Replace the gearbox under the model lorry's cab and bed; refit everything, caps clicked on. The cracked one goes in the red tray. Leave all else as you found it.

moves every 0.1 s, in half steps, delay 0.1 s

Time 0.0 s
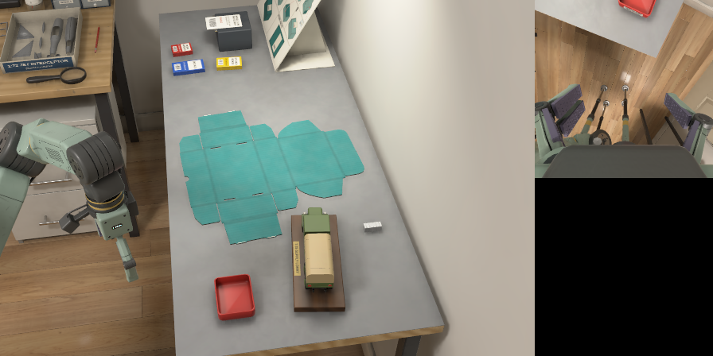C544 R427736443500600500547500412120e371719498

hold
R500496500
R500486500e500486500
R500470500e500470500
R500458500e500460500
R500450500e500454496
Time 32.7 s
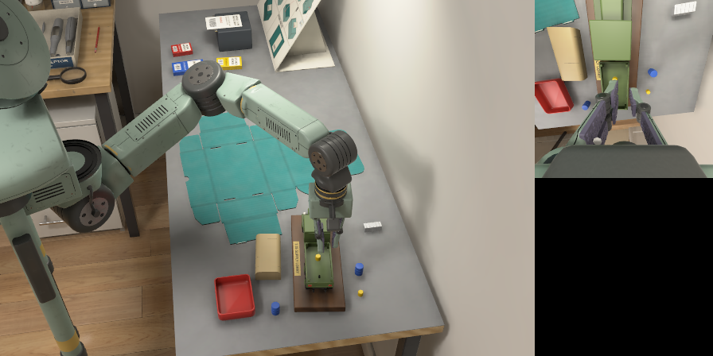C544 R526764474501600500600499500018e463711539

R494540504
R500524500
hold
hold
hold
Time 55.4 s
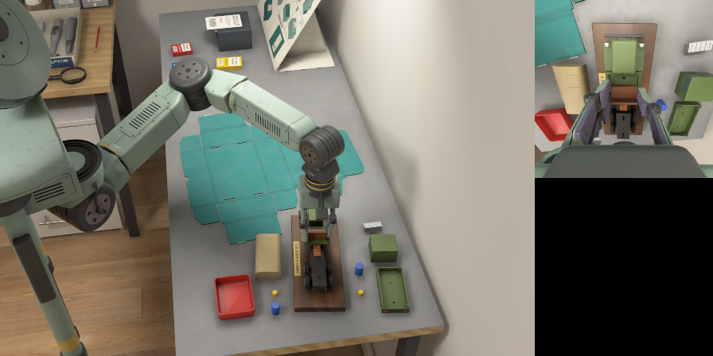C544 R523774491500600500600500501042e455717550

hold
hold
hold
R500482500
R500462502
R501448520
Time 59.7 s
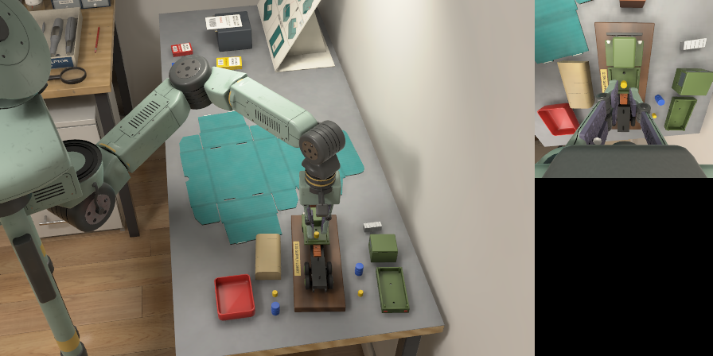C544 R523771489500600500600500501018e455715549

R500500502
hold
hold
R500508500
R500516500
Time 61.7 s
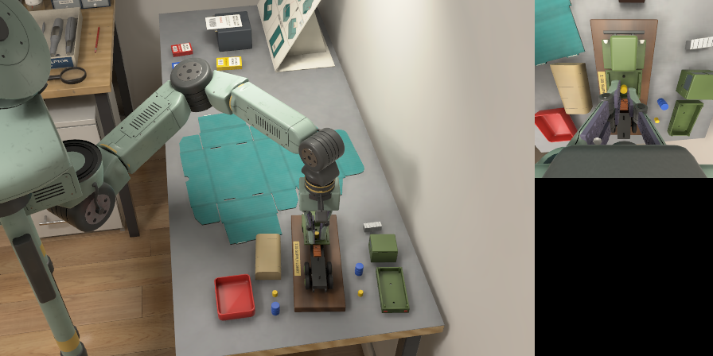C544 R523775490500600500600500500011e455717549

R500500498518500501500
R500500498522500500500
R500500498520500501500
R500500498512500499500
hold
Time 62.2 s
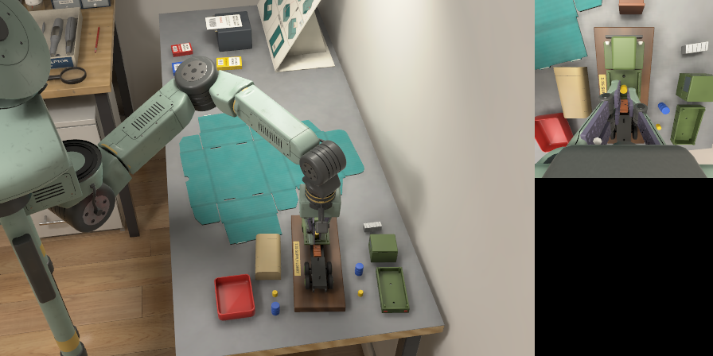C544 R523775489500599515600500500010e459712544

hold
R500498502492500501500
R500494502482500501500
R500490504478500500500
R500484504480500499500
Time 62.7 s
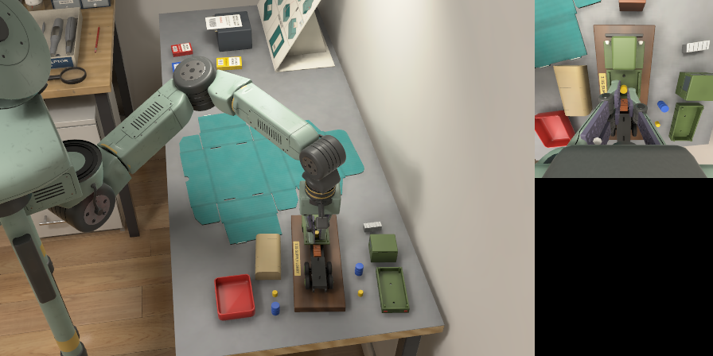C544 R523774489500600507600500500010e458713546

R504472502488500501500
R512466499
R540480497
R572504497
R586536498
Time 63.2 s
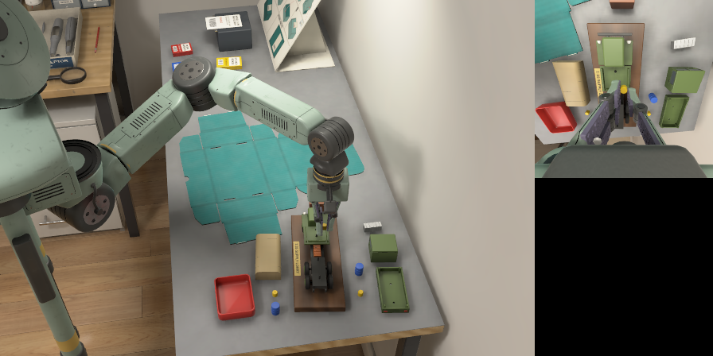C544 R529768489499600500600501500010e458714546

R586558498
R562572498
R534576498
R514566499
R504546502
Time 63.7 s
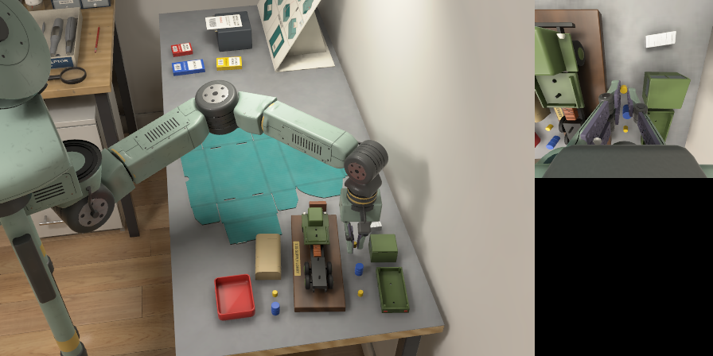C544 R545785489499600500600501500010e469723537

R500524502
hold
hold
R500502500500500500510
R500502500500500500507
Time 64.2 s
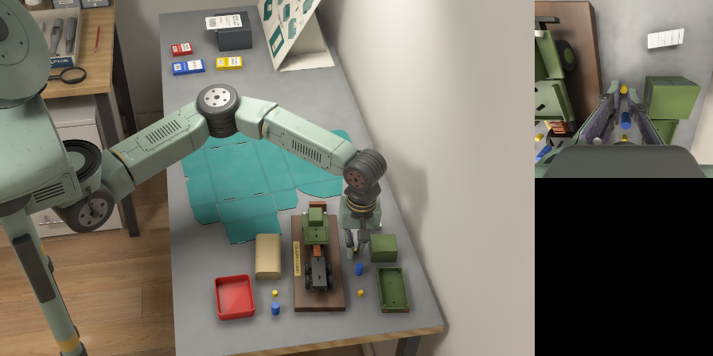C544 R546789489500600500600500500011e469726537

hold
hold
hold
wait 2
R500482498
R500462500500500500540
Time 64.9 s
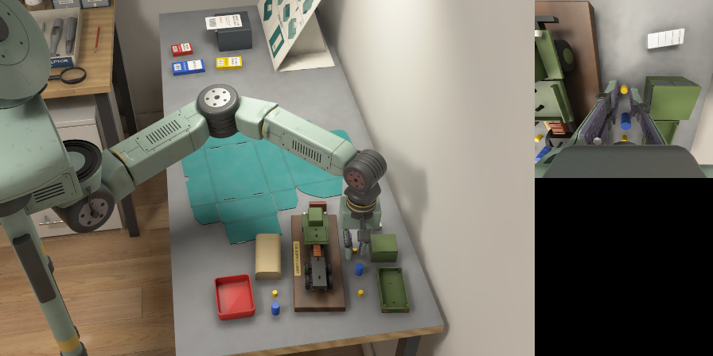C544 R546789489500600500600500500018e469726537

R500436500500500500540
R494422502500500500540
R470418504500500500540
R442428508500500500540
R421444512500498500533
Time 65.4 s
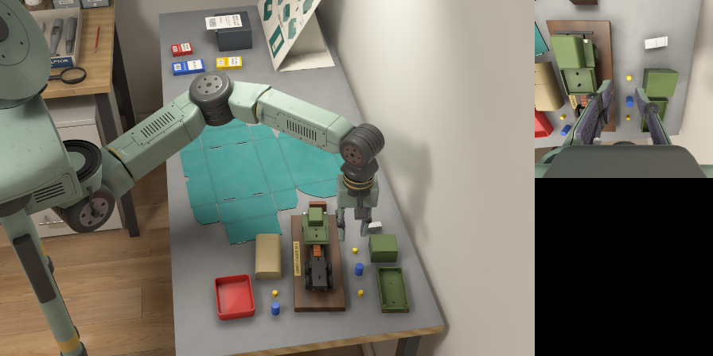C544 R541771489500600500600500500041e467718538

R411464514
R427506511
R452540507
R478550504
R492540501
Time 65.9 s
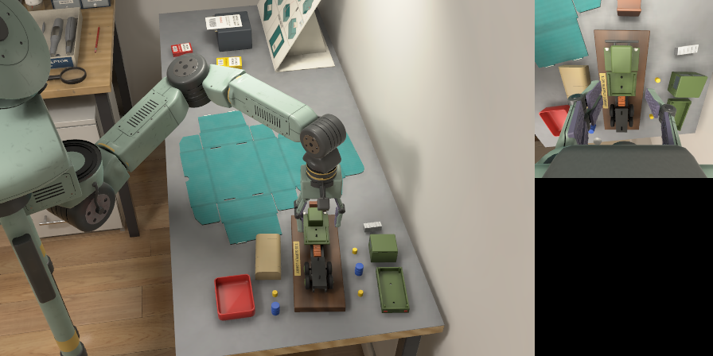C544 R524770492501600500600499501070e454714549

R498522500
R500508500
hold
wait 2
R500508500
R500516500
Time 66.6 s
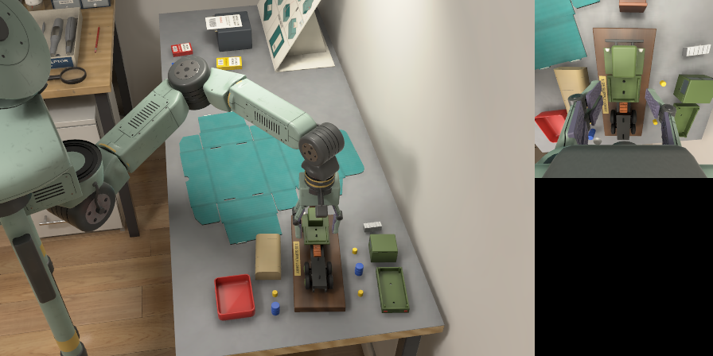C544 R523774492500600500600500501070e454716550

R500518500
R500514500
hold
hold
R500500500500500500481
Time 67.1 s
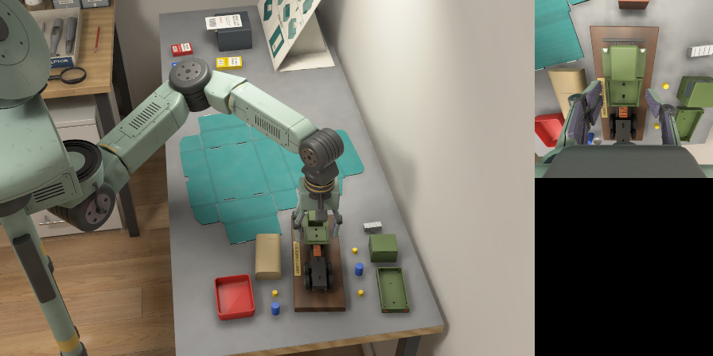C544 R523777492500600500600500501070e454718551

hold
hold
hold
hold
hold
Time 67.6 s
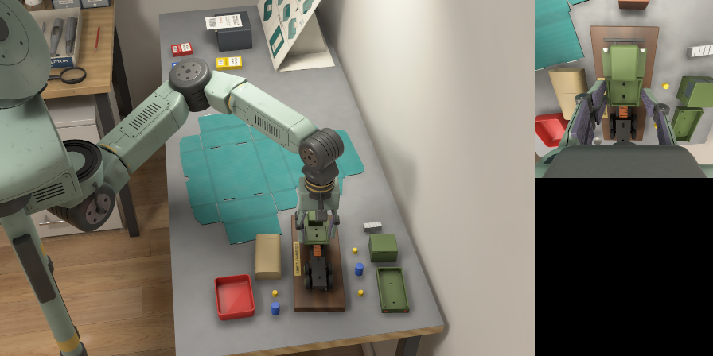C544 R523777492500600500600500501058e454718551

hold
R500500500500500500491
hold
hold
hold
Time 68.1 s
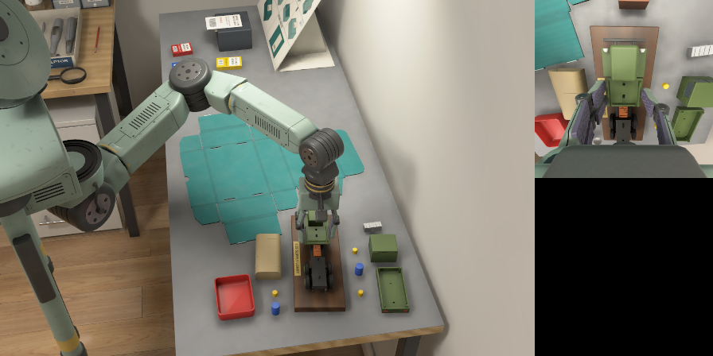C544 R523777492500600500600500501057e454718551

hold
R500482500
R500460500
R502434502
R509424511
R529450540
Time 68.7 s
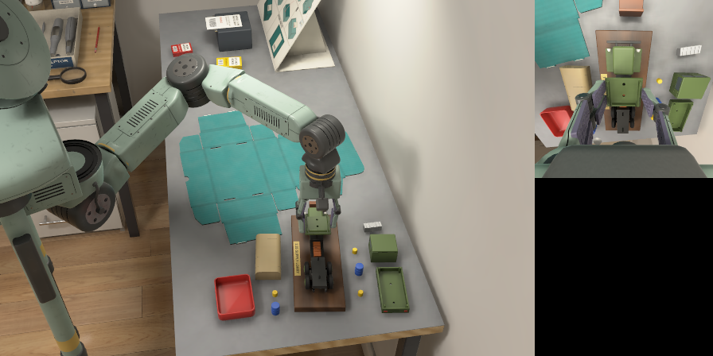C544 R524767493500600500600500501057e454714550

R549484569
R560512582
R562526584
R560534584500502498500
R558540582
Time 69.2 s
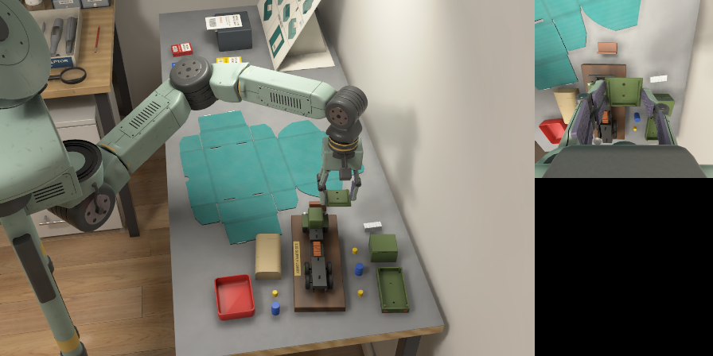C544 R537766512499600499600501501057e456715549

R555550576
R547564565
R529578538
R511584515
R502568502
